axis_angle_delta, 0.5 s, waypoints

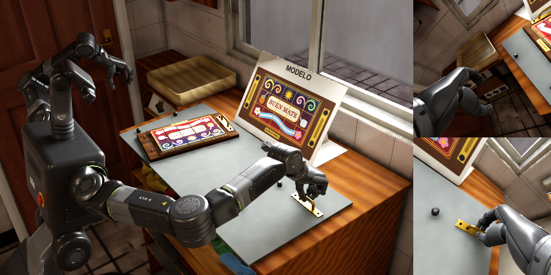R 595 -495 926, 0 0 -100, 100 -6 0, 5, tips 15 37 124, 24 56 126, 7 57 125, -10 40 63, -21 39 57. L 412 380 1034, 0 0 -100, -100 -9 0, 58, tips 15 -10 125, 24 -84 125, 7 -83 125, -10 -40 66, -21 -39 60. Base. Camera -168 -1196 1811, 44 71 -54, 83 -56 -7

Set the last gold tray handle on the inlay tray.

right position: -1.0 2.5 2.6; rotation: -0.55 -0.05 -0.83 0.7; gripper: 0.0; thumb: 0.1 1.0 -0.3; index: -0.1 -0.6 -0.2; middle: 0.0 -0.5 -0.2; ring: 0.0 0.1 -0.5; little: 0.0 0.1 -0.4
left position: 0.0 0.0 0.0; rotation: -0.77 -0.64 0.01 0.1; thumb: 0.0 0.0 0.0; index: 0.0 0.0 0.0; middle: 0.0 0.0 0.0; ring: 0.0 0.0 0.0; little: 0.0 0.0 0.0
base: 0.0 0.0 0.0
